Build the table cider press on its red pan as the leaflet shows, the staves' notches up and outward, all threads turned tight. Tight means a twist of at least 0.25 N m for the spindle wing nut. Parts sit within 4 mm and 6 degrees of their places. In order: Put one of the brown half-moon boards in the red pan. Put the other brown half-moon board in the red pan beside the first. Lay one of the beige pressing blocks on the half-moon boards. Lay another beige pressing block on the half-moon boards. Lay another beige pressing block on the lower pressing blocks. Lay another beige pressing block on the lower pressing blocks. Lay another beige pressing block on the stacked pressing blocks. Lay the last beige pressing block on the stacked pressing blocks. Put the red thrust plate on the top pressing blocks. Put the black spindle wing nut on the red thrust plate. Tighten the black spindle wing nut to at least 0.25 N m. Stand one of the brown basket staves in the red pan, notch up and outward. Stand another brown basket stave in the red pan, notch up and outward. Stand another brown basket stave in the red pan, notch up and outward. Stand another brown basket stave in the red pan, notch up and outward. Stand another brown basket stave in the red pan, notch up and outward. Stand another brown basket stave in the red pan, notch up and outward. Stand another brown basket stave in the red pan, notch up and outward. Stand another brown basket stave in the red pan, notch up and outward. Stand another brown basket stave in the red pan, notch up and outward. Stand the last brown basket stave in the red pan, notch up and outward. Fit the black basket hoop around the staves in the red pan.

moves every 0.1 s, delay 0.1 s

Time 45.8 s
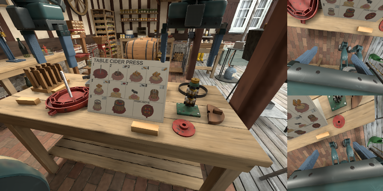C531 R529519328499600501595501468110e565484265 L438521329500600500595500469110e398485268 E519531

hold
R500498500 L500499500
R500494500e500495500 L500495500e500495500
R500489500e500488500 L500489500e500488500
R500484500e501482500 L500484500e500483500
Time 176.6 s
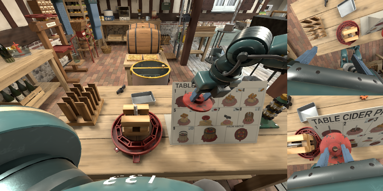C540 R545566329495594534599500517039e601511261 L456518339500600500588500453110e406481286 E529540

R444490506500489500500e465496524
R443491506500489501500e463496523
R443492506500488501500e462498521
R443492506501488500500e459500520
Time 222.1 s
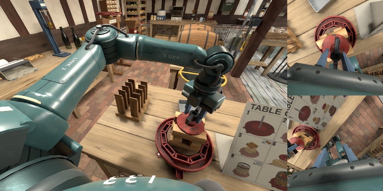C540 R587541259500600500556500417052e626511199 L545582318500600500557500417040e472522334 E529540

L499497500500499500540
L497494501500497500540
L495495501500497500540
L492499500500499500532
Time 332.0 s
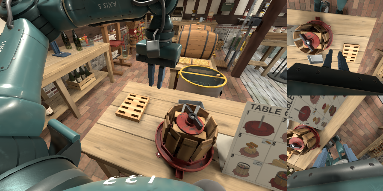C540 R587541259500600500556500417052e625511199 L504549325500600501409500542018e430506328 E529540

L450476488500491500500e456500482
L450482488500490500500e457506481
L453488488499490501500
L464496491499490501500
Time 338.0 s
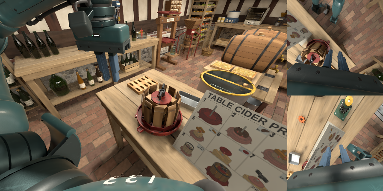C540 R619549259499600499486499401028e627522191 L477541318500600500402500522018e407512317 E529540

R549522502500523499500
R548524502501522499500
R547526502501522499500
R546527502500522499500
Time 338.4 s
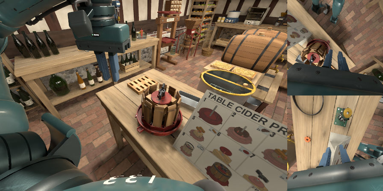C540 R639559260499600500454499411028e628525189 L477541318500600500402500522018e407512317 E529540

R544529502500521499500
R543531502500521499500
R543533502501521500500
R541535503501520499500
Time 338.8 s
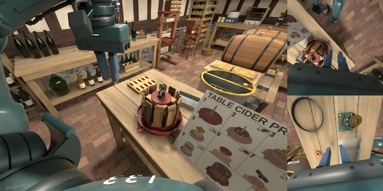C540 R658572260499600499428499431028e629528192 L477541318500600500402500522018e407512317 E529540

R538536503500520499500e503501517
R536539503500520499500e503501520
R533542503501519499500
R529545502501519499500
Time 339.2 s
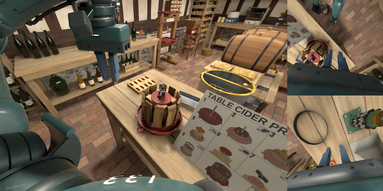C540 R674589260499600499411499455028e630529200 L477541318500600500402500522018e407512317 E529540

R525547502501518500500
R518548502500517500500
R512546503500515499500
R507537502501510499500
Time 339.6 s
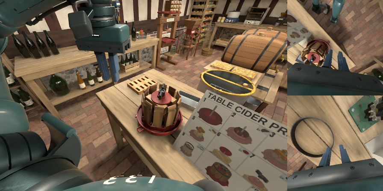C540 R682609260499600499402499479028e631536210 L477541318500600500402500522018e407512317 E529540

R503525501501506500500
R501512501
R500504502500501499500
hold
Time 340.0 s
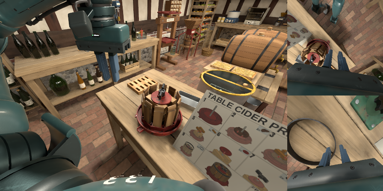C540 R683616261500600500401500485028e631540212 L477541318500600500402500522018e407512317 E529540

R500500500500500500500
hold
hold
hold
R499504497501503499500
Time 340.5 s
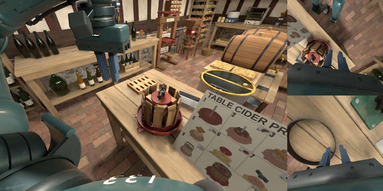C540 R683616261500600500401500485028e631540212 L477541318500600500402500522018e407512317 E529540

R498510494501505499500
R499518494500504500500
R500524497500502500500
R500523499
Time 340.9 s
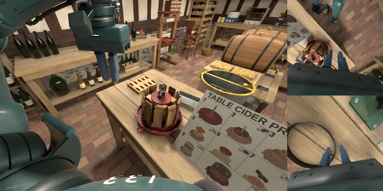C540 R683621259500600500400500490028e631542211 L477541318500600500402500522018e407512317 E529540

R500516500
R500508500
hold
R500500500
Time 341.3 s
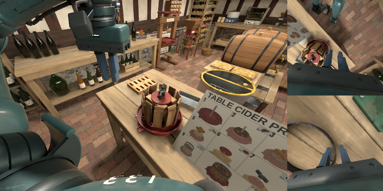C540 R683627259501600500400501490028e630544212 L477541318500600500402500522018e407512317 E529540

R500500500500501500472
hold
R500500500500500500500
hold
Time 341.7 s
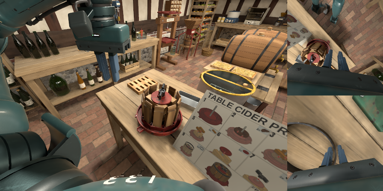C540 R683627259501600501400501491009e630544212 L477541318500600500402500522018e407512317 E529540

hold
hold
hold
hold
R500488500
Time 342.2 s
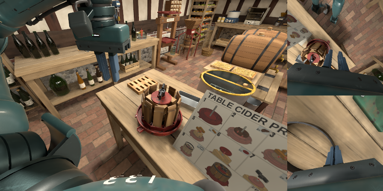C540 R683627259501600501400501490003e630544212 L477541318500600500402500522018e407512317 E529540

R500474500
R501458501
R501447501e501476486 Le500500500
R501443500e500477487
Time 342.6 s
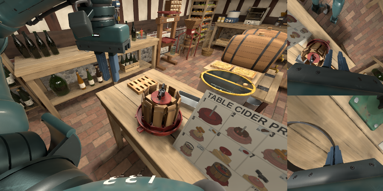C540 R683615259500600500400500491003e631537208 L477541318500600500402500522018e407512317 E529540

R501443500e499479490
R501445500e498480493
R501444501
R500444501
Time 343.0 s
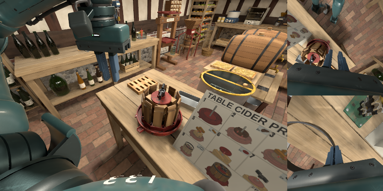C540 R683591259499600501400499491003e630529205 L477541318500600500402500522018e407512317 E529540

R498445502500499498500
R487451507500496498500
R475459513500492499500
R464468518500489499500
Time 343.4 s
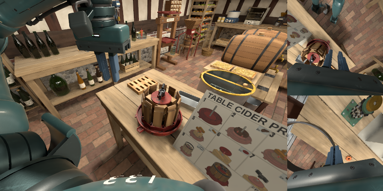C540 R679569261500600501401500487003e629523205 L477541318500600500402500522018e407512317 E529540

R457476520500487499500
R453482521500487499500
R452485523500487500500e497490500
R451488524500486500500
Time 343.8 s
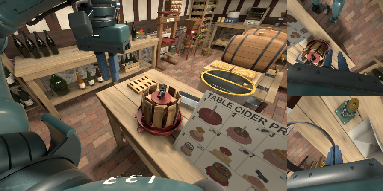C540 R660560269500600500405500469003e628519203 L477541318500600500402500522018e407512317 E529540

R451489524501486500500
R451491523501486499500
R451491523501486499500
R451492523500486500500
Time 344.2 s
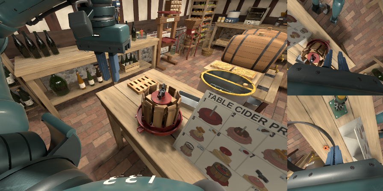C540 R639555279500600500413500450003e627516208 L477541318500600500402500522018e407512317 E529540

R451493523500486500500e495488520
R451494524501486499500e493485522
R451494523501486499500
R452494523501486500500
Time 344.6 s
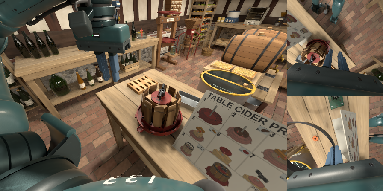C540 R618553289500600500426500433003e625511217 L477541318500600500402500522018e407512317 E529540

R452495523501486500500
R451496524501486500500
R450496524501486499500e484488532
R451497524501486499500e482488533
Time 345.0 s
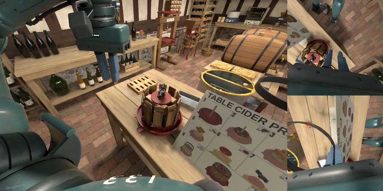C540 R597551299499600500442499419003e619506231 L477541318500600500402500522018e407512317 E529540

R451496523501486500500e480490533
R452498523501487500500e478492533
R452498523501487500500
R451498524501486500500
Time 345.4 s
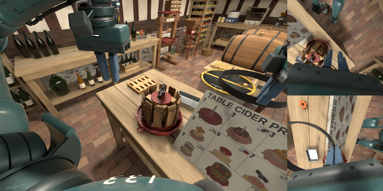C540 R576550309500600499460499408003e609503246 L477541318500600500402500522018e407512317 E529540

R451499524501486500500
R451500524502486500500
R451501523502486500500
R451502523502486500500e462500529
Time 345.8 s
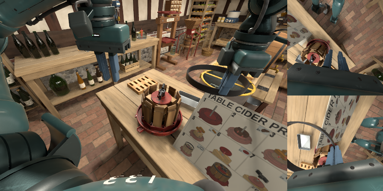C540 R554551320499600499480499402003e595503261 L477541318500600500402500522018e407512317 E529540

R452503524501486499500e459501527
R452506524501487500500e457505526
R453510523502487500500
R464522517502490500500
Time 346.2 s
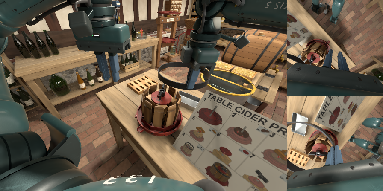C540 R533553330500600498501498400003e577506272 L477541318500600500402500522018e407512317 E529540

R477534511502493500500
R491544506
R498546502
R500537500
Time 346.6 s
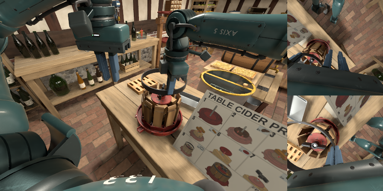C540 R525569334501600499510499400003e573514277 L477541318500600500402500522018e407512317 E529540

R500525500
R500511500
R501503500
hold
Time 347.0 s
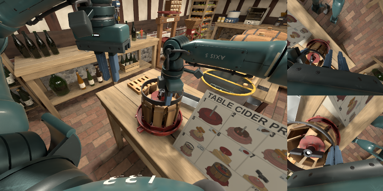C540 R524579334500600499510499400003e574518278 L477541318500600500402500522018e407512317 E529540

hold
hold
R500504499504500501500
R500509497505500501500
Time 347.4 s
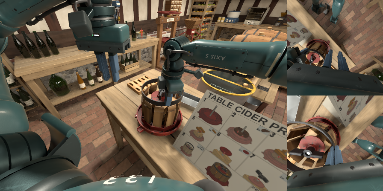C540 R525579334500600501510501400003e575518278 L477541318500600500402500522018e407512317 E529540

R501511497504500501500
R500510499
R500506501499500500500
R499503501497500500500
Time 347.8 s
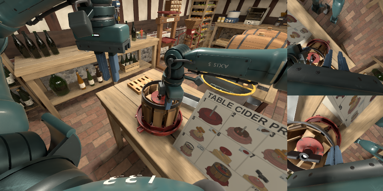C540 R525584333499600502510502400003e576520278 L477541318500600500402500522018e407512317 E529540

R499501501497500500500
R499500501498500499500
hold
hold
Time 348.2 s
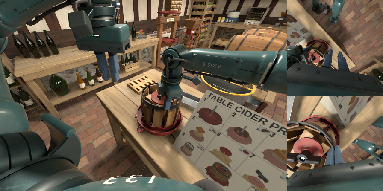C540 R525585333500600497509497400003e574521279 L477541318500600500402500522018e407512317 E529540

hold
R501499500
hold
hold
hold
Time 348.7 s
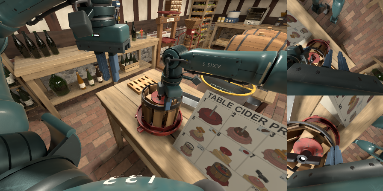C540 R525585333500600498510498400003e574521279 L477541318500600500402500522018e407512317 E529540

R500500501500500500510
hold
R499500500
hold
hold
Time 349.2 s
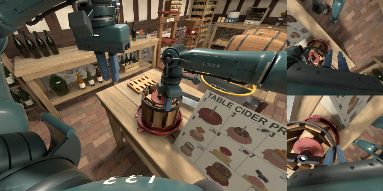C540 R525585333500600497510497400013e574521279 L477541318500600500402500522018e407512317 E529540

hold
R500490500
R501478499500500500540
R503466495500500500540
